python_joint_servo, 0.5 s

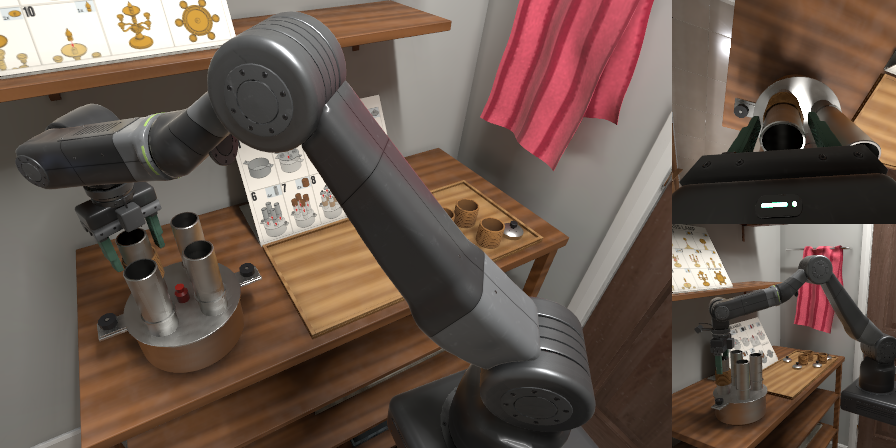R joints -52 50 54 0 76 23, 503 465 206, 0 0 -100, 49 -87 0, 69. Torso joints 494. Base. Camera -124 322 703, 73 -27 -63, -35 -94 -1
arm.servo_j([-0.911, 0.880, 0.935, 0.000, 1.326, 0.402])
arm.gripper.move(0.069)
torso.move(0.494)
base.move(0.000, 0.000, 0.000)

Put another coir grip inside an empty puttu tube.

arm.servo_j([-0.859, 0.748, 0.954, 0.001, 1.437, 0.349])
arm.gripper.move(0.074)
